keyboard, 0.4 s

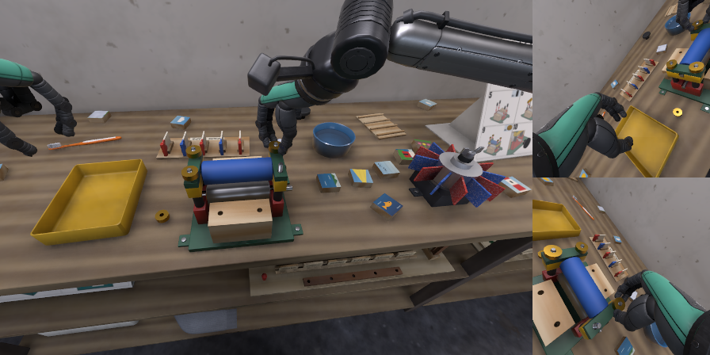R 23 246 328, -1 100 0, -54 -1 84, 18, tips 12 31 124, 24 63 125, 6 65 125, -10 41 57, -21 40 52. L -326 197 273, -1 100 -1, -31 -1 -95, 37, tips 15 -20 124, 24 -72 125, 6 -73 125, -10 -40 66, -22 -39 60. Base. Head -7 36. Camera 394, 2 71 70, 100 -2 0

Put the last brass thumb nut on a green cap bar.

R> a1 s1 e14 x16 thumb 1 0 0 ring 0 1 -1 little 0 1 -1
